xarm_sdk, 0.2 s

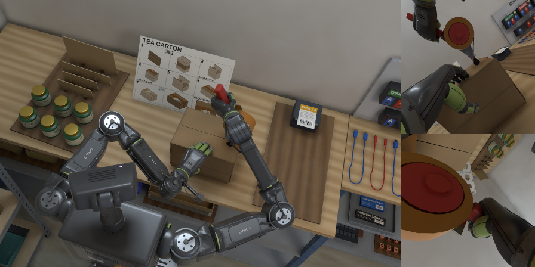R 588 -202 397, 100 -4 -4, 2 88 -48, 0, tips 10 55 110, 20 35 77, 6 37 76, -8 26 75, -19 27 74. L 416 -175 176, 58 -16 -80, -76 23 -61, 75, tips 15 -4 124, 21 -93 125, 4 -94 125, -13 -91 122, -27 -89 109. Base. Camera -322 -288 1582, 51 10 -85, 29 -95 7
right.set_servo_cartesian([588.0, -201.6, 397.2, -95.2, 61.3, -97.0])
right.set_gripper_position(0)
right.move_thumb(9.7, 54.8, 110.1)
right.move_index(20.2, 35.1, 76.9)
right.move_middle(5.9, 37.0, 76.3)
right.move_ring(-8.3, 25.7, 75.1)
right.move_little(-19.2, 26.8, 74.4)
left.set_servo_cartesian([416.0, -174.6, 175.8, -142.7, 0.6, -106.1])
left.set_gripper_position(661)
left.move_thumb(15.2, -3.8, 124.2)
left.move_index(21.1, -92.8, 125.0)
left.move_middle(3.8, -94.2, 125.3)
left.move_ring(-12.6, -90.8, 121.7)
left.move_little(-27.0, -88.7, 109.3)
base.move(0.0, 0.0, 0.0)

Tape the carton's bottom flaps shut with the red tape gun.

right.set_servo_cartesian([589.4, -182.5, 390.5, -95.1, 59.7, -96.6])
right.move_thumb(12.5, 72.3, 99.8)
right.move_index(19.5, 32.7, 71.7)
right.move_middle(6.0, 34.2, 69.5)
right.move_ring(-8.3, 25.8, 70.3)
right.move_little(-17.3, 25.7, 68.6)
left.set_servo_cartesian([416.1, -175.2, 167.8, -144.6, 0.7, -106.5])
left.set_gripper_position(521)
left.move_thumb(15.2, -3.7, 124.2)
left.move_index(21.2, -84.3, 125.9)
left.move_middle(4.8, -82.7, 126.3)
left.move_ring(-12.6, -90.9, 121.8)
left.move_little(-27.1, -91.9, 108.6)
base.move(0.0, -0.1, 0.0)
